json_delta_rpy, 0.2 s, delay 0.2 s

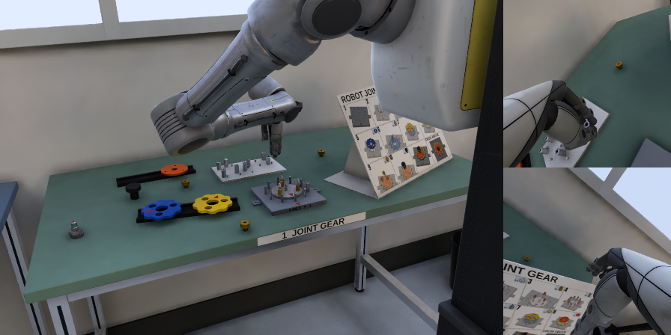R 559 -359 354, 0 0 -100, 100 0 0, 104, tips 9 -10 133, 25 112 135, 7 113 135, -11 113 131. L 646 90 88, 1 0 -100, -91 41 -1, 4, tips 17 -39 134, 26 -58 135, 7 -60 135, -11 -44 65. Base. Camera -458 552 514, 88 -30 -37, -35 -94 -5

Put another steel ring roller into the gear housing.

{"left": {"position": {"x": -44.0, "y": 23.6, "z": 0.0}, "rotation": {"roll": -0.1, "pitch": -0.3, "yaw": 10.8}, "grip": 0.00, "ring": {"ring_x": 0.0, "ring_y": -0.5, "ring_z": -1.0}}}
